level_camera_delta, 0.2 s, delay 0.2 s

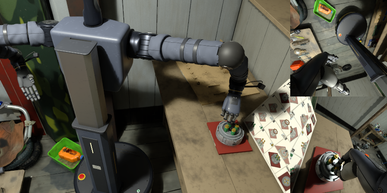R 397 904 788, 0 100 0, -31 0 -95, 1, tips 14 34 124, 16 56 126, 6 44 69, -10 41 62, -21 40 56. L -582 886 992, 59 9 -80, 10 -99 -4, 96, tips 15 12 123, 21 -106 124, 4 -106 125, -13 -107 122, -28 -104 102. Base. Camera 1798, 0 69 73, 100 1 0

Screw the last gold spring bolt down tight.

R500501500501530500499t504518494i503484493m500500499r500501498l500500499 L500500500 B500500500
